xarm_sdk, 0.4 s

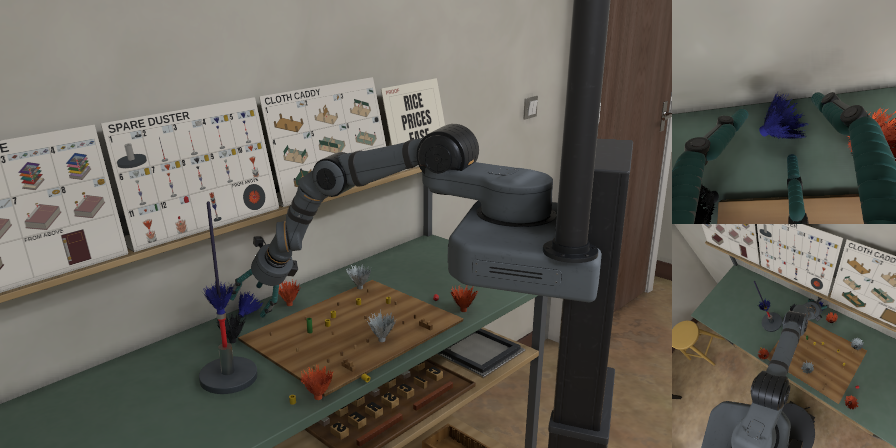R 808 -157 50, 58 -20 -79, 9 -95 31, 98. Base. Camera -136 1270 888, 40 -85 -35, -91 -41 -4
arm.set_servo_cartesian([808.2, -156.7, 50.1, 158.9, -31.9, 16.9])
arm.set_gripper_position(653)
base.move(0.0, 0.0, 0.0)

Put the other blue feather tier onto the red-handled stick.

arm.set_servo_cartesian([767.3, -143.3, 63.9, 159.2, -32.0, 16.6])
base.move(0.1, -0.1, 0.0)
